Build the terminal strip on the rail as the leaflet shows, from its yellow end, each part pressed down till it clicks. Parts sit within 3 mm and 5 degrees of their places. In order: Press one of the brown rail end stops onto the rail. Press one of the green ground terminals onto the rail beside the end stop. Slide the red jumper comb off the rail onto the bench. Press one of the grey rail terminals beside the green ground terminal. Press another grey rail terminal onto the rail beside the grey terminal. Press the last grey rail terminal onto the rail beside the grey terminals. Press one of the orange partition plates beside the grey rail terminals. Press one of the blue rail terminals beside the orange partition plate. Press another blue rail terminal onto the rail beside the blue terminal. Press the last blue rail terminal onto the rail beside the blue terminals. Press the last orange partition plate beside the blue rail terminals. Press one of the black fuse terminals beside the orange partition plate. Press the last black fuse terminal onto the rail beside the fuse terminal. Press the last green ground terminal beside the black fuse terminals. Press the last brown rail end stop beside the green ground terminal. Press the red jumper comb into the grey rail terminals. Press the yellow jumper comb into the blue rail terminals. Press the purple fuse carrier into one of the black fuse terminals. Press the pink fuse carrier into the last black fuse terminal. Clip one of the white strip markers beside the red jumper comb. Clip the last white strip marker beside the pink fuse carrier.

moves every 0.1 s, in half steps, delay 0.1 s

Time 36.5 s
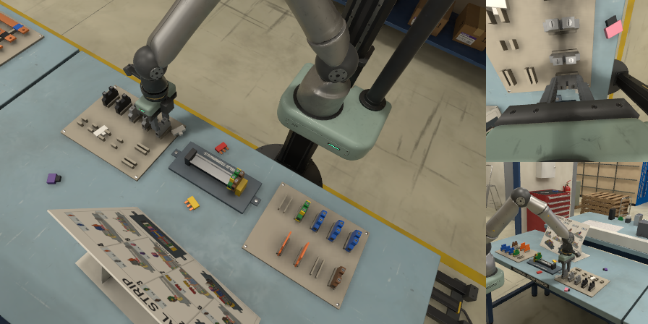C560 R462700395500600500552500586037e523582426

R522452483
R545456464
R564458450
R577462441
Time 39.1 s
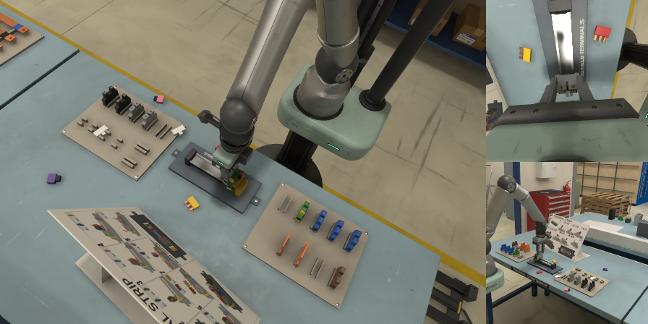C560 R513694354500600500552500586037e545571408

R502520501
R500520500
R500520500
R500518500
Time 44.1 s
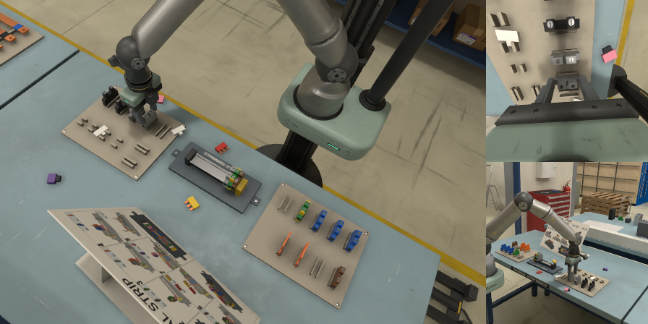C560 R452701401500600500552500586037e517587429

R500500500500500500463
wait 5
R500480500
R504462498
R521454484
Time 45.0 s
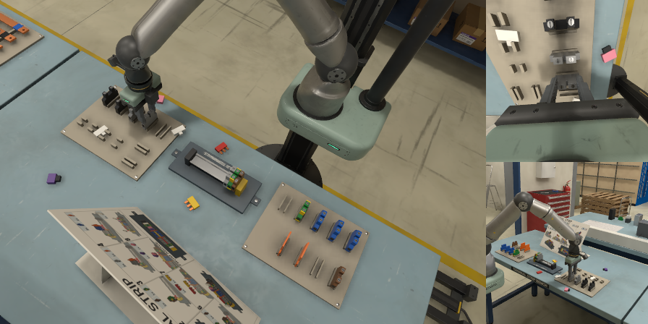C560 R452698401500600500552500586036e520586429

R542458469
R562460453
R576466443
R581470438
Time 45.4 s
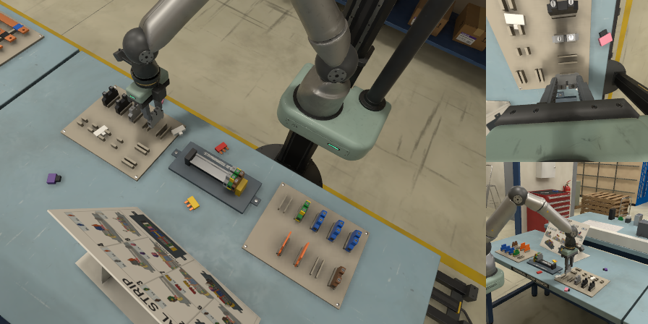C560 R462689393500600500552500586036e530577425

R582472437
R583474438
R584476436
R584478436
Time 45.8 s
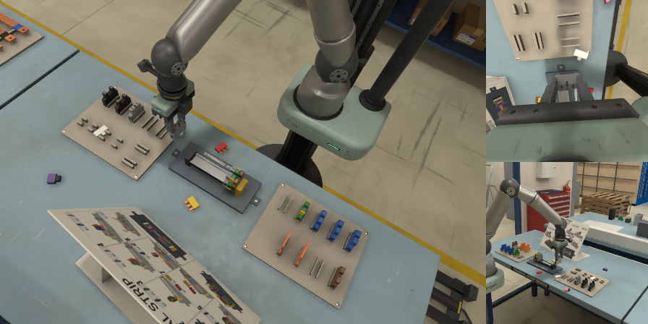C560 R480683379500600500552500586036e542571420

R583482438
R584486436e538488487
R582490437
R568502447
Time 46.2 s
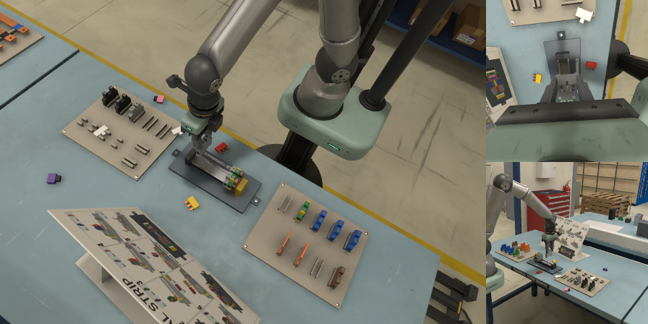C560 R499680364500600500552500586036e551568416

R555518458
R530534476
R510542492
R500528500
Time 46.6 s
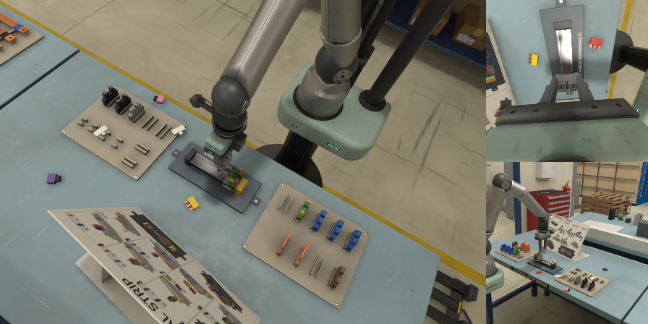C560 R508685357500600500552500586036e549569413

hold
hold
hold
hold
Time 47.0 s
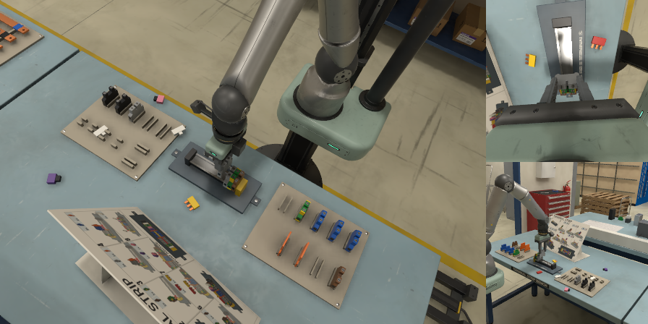C560 R508687357500600500552500586036e548569412

R508510495
R513520489
R511528493
R505532499
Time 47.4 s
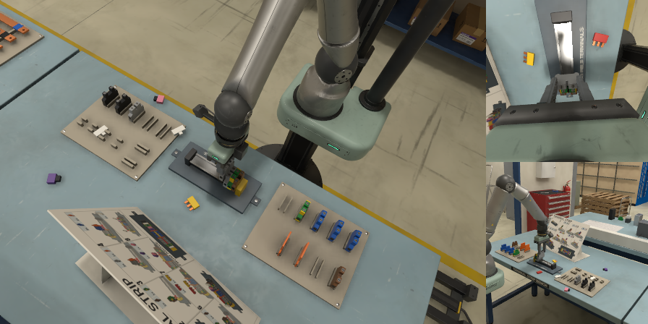C560 R510691355500600500552500586036e546570410

R503528499
R501524498
R501522498
R500520500
